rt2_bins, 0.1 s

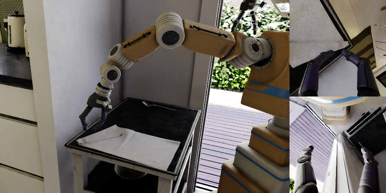R 281 44 1110, 0 0 -100, 0 100 0, 126, tips 0 -74 146, 0 74 147. L 252 800 742, 7 32 -95, -19 93 30, 20, tips 0 19 146, 0 -18 146. Camera -581 973 1182, 85 -41 -34, -42 -91 5

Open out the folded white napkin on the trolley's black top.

0 128 128 128 128 128 128 0 128 128 128 128 128 128 129 119 129 121 128 139 214 128 128 128 128 128 128
